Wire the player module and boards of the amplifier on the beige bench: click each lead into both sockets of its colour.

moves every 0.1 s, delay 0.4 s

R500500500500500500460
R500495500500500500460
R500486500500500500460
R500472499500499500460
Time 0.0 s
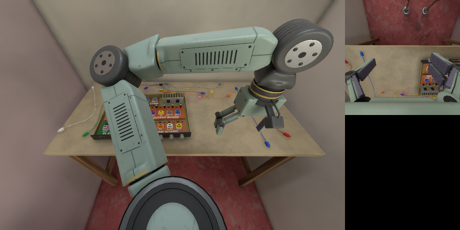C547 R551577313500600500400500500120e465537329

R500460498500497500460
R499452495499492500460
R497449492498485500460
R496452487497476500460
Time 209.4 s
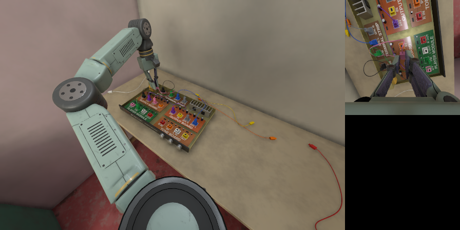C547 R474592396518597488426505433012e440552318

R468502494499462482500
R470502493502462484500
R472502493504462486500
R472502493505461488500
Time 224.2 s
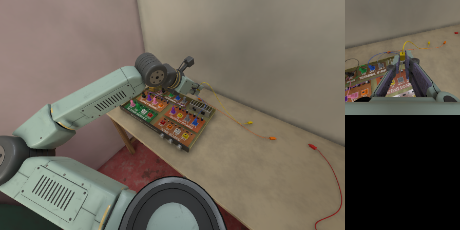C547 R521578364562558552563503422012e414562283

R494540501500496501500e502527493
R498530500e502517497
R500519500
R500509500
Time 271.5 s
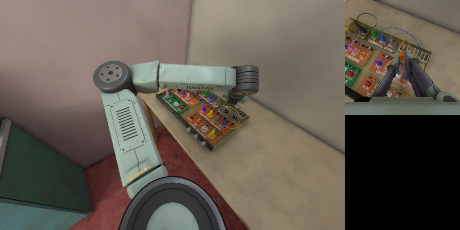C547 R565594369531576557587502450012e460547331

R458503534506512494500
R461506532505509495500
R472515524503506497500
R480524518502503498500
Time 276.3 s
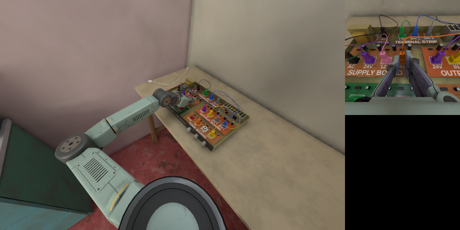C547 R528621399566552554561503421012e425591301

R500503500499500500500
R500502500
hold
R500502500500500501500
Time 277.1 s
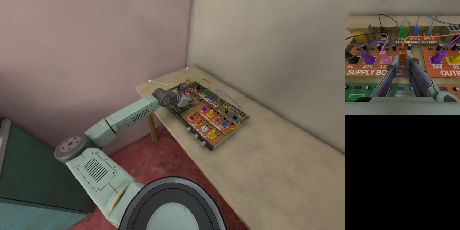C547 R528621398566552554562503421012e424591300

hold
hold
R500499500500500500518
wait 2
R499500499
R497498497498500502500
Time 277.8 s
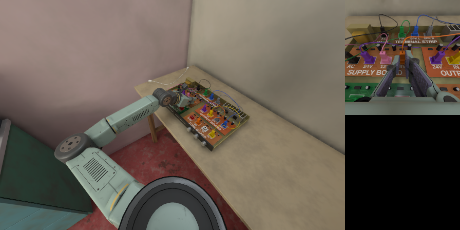C547 R528621398566553554562503421012e424591300

R495494495496499506500
R492489494493499509500
R490485492491500511500
R490478492491500511500
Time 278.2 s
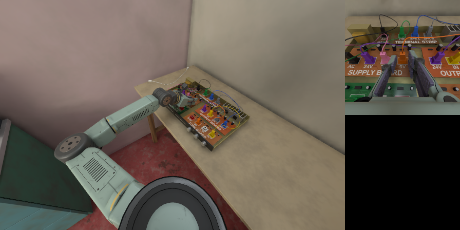C547 R528620398566553554562503421030e424590300

R493470492493500510500
R498466491495499506500
R504465487498499503500
R511468478500498501500
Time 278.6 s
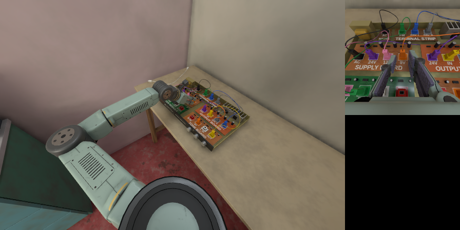C547 R524616395559565549562503422030e424580302

R517472468500496501500
R524483457500495502500
R530492448499494503500
R532498442498493503500
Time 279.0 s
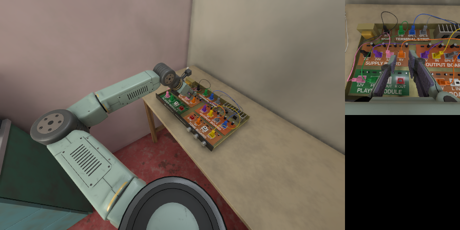C547 R523602391551573544562503422030e425565304

R533499441498493503500
R534500440497493504500e522476519
R533500441496493504500e531485531
R533500441494492505500e541491541
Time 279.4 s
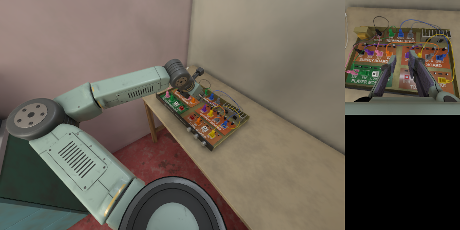C547 R533594374546575548568505427030e425553301

R534499441494492505500e554497550
R535499441493492506500e568500554
R535499441492492506500e580501551
R535499441491492506500e587495540
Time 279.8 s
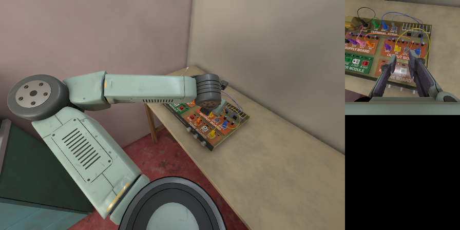C547 R546594349536579550575507434030e434542308

R534500442490492506500e586483523
R534499442488492507500e587489515
R534499442487492507500e585497508
R534500441486492506500e579497499
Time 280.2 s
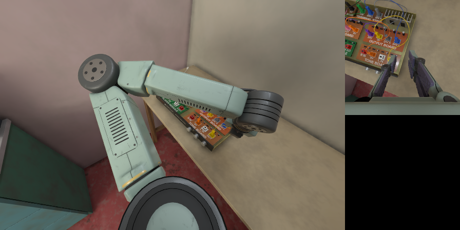C547 R561593324524585546581508443030e461541329

R533500443487492506500e569493491
R533499444485492506500e562496487
R534499444484492506500e557502486
R533500445482492505500e551508486
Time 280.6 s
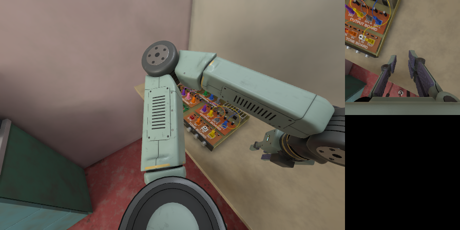C547 R575593300511593534587507451030e498536336

R532500445481492504500e546513487
R533500445480491504500e542518487
R533501446480491504500e539521487
R533502445478492504500
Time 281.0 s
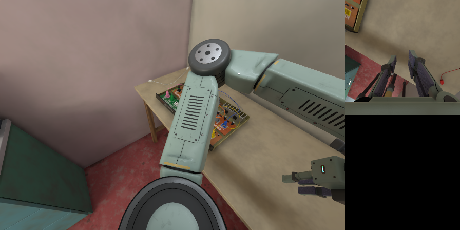C547 R589593276499599515592507461030e526534331

R532505447477492503500
R530513450477492502500
R527523457479493501500
R521533466483494500500
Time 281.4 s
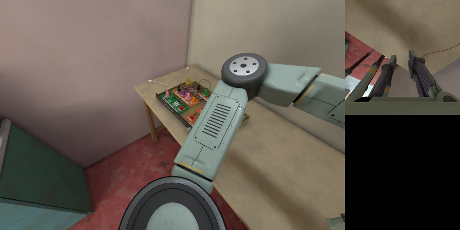C547 R602592252491599488596505471030e545541324

R516540476487495500500
R510542486492497499500e504536503
R505539496
R501531500
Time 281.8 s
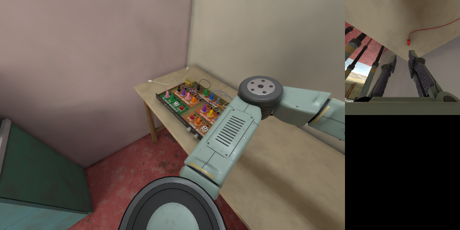C547 R614598231489590458598503480030e557554320

R501521501
R501510501
hold
hold
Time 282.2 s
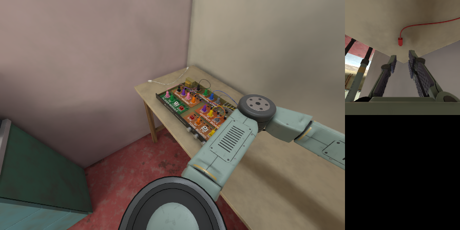C547 R619614223491584447599501484030e560568320

hold
R499502500
R497504501
R496507501
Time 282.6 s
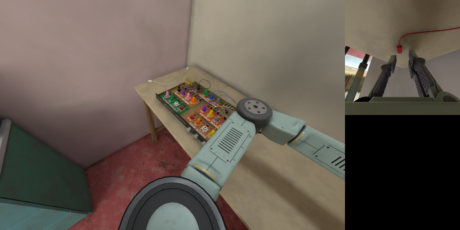C547 R619620224492584446599500485030e560570320

R495509501
R496509501
R498508501
R499507500500501501500
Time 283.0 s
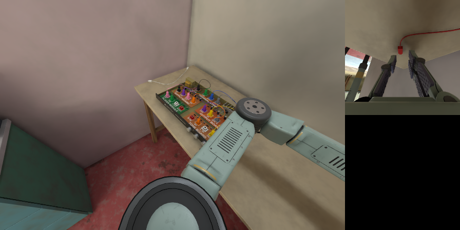C547 R618621224492584447599500485030e559570321

R499506500
R500503500500500500500
hold
hold
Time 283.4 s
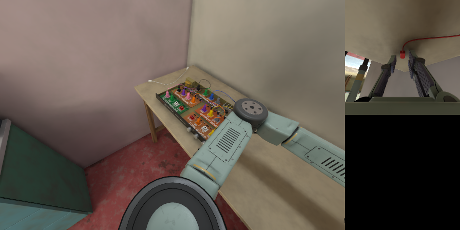C547 R617625224492584447599500485030e558572322

R500501500500500500470
hold
hold
hold
R500501500
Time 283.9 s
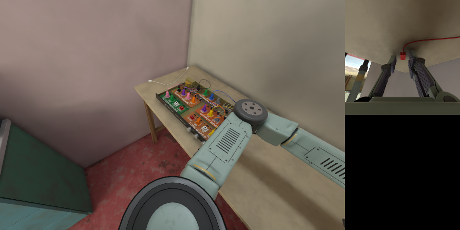C547 R617625224491584446599500484030e559573322

hold
hold
hold
hold
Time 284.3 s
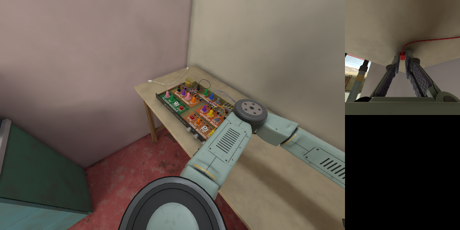C547 R617626224491584446599500484013e558573322

hold
R498492505
R495482512501501500500
R491469523502501500500
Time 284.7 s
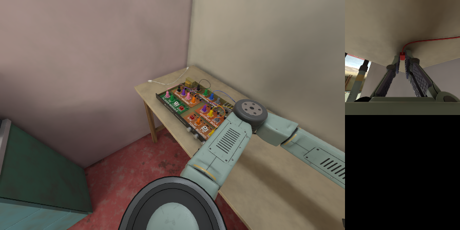C547 R617626224491584446599500484012e559573322

R487462533502501500500
R482461546504502500500e470481520
R479466555505503500500
R477479558507504500500
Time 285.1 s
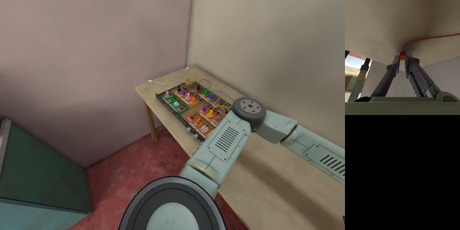C547 R616622227491584447599500484012e557571323

R476491560508505499500
R475497561509506499500
R475499562511506499500e461493514
R475500561512506498500
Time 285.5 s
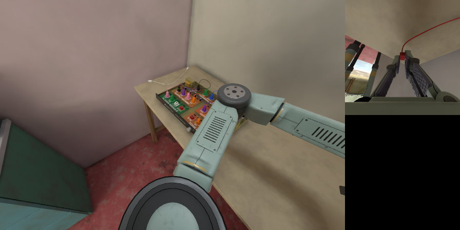C547 R609607245491587452598500482012e544563331

R474500559513507497500
R472500560514508497500
R470500557515508496500
R467500556516508495500e451493503
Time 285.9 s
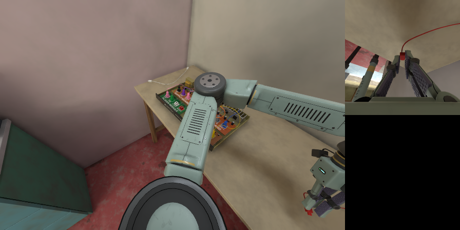C547 R598604270490593464597500475012e527558338

R464500555517509494500
R462500551517509493500
R458500551518510492500
R455501550519510491500
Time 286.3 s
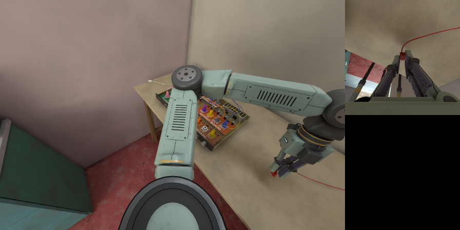C547 R587604295493598483594501465012e509554341

R454501548519511490500e421516480
R452501548519512488500e414528469
R452501547519512487500
R452503547520512485500
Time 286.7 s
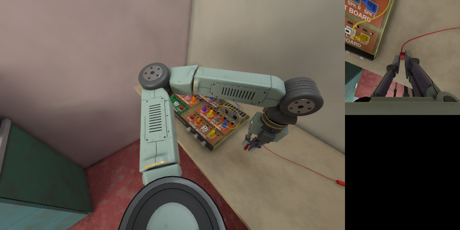C547 R570604317503600508588501453012e483553340

R451504547520512483500
R452504545519512482500
R455506543518512482500
R463511536515510484500
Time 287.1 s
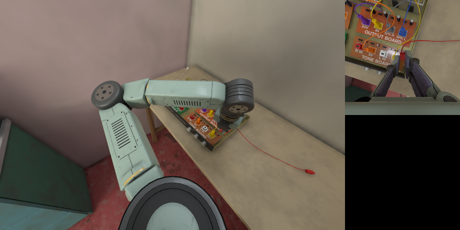C547 R551604337523592532579502439012e448564327

R472516528512508488500
R482516518508505492500
R490512509504502496500
R496506503
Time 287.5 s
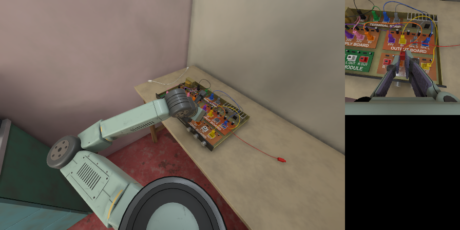C547 R531606357552571548567501426012e421592293

hold
hold
R501504500501501499500
R501507500
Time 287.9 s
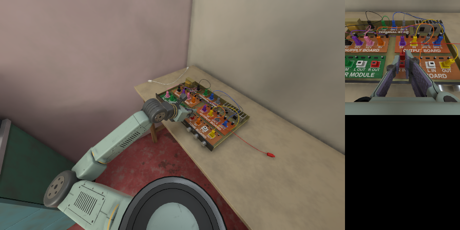C547 R522612365564556552562502421012e419608276

R501509500501501499500
R500509500
R500508500
R500507500
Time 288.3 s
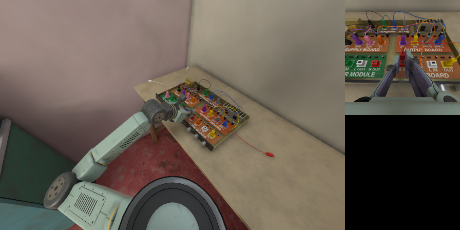C547 R522613365565556552561502421012e420609276

R500505500
R500505501
R501507501
R501508501499500501500
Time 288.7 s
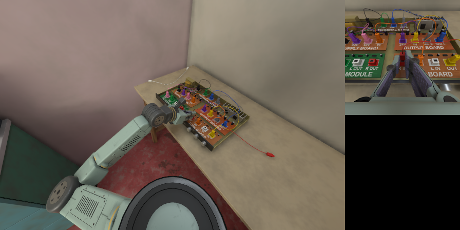C547 R522617365566555552560502420012e420612274

R501510501498500502500
R501512501
R501514501497500503500
R501516501
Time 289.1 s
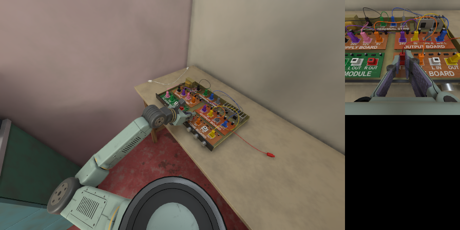C547 R522618365566554552560502420012e421613273

R502515502497500503500
R502516502496500504500
R502516502
R502516502
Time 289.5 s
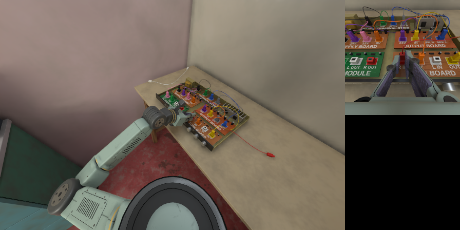C547 R522620366566554552561503421012e421614273

hold
R502515502
R502509501498500502500
R501504501499500501500
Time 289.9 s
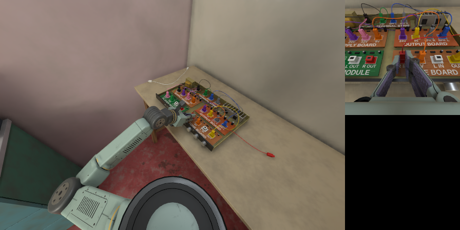C547 R523621366565556552561503421012e421613274

R501502501
hold
hold
R501504500
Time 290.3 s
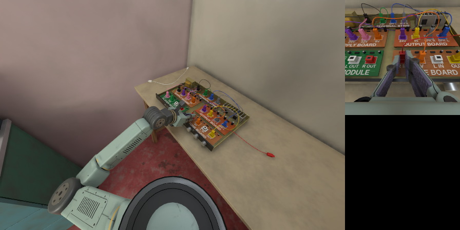C547 R522621366565555552561503421012e421613273

R501507500499500501500
R501509501498500502500
R501512501
R501514501497501503500
R501516501
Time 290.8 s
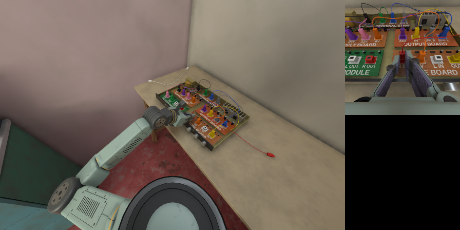C547 R522621365565556552561503421012e421613273

R502517501496500504500
R502518501
R502519501
R502518501
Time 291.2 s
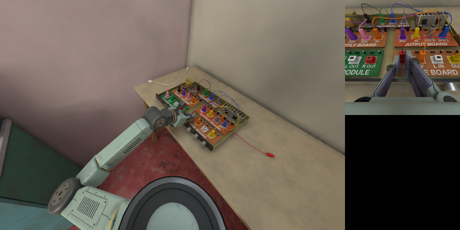C547 R522621366565555552561503420012e421613274

R501511501497501503500
R501505500498501501500
R500503500499500501500
hold
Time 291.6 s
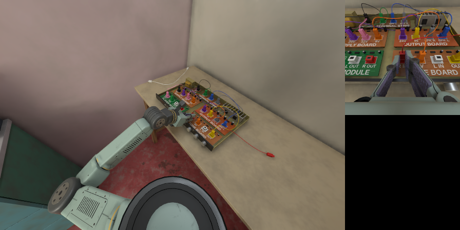C547 R523621366565555552561503421012e421613274

hold
R501502500
R500500500500500500500
hold
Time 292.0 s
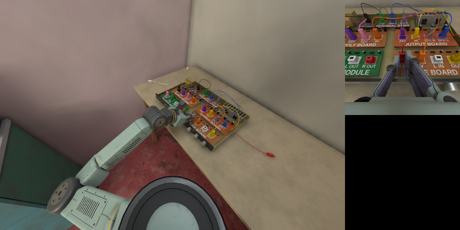C547 R522621365565556552561503421012e421613273

hold
R500500500500500500518
hold
R500501500
R500501500
R499499498498500502500
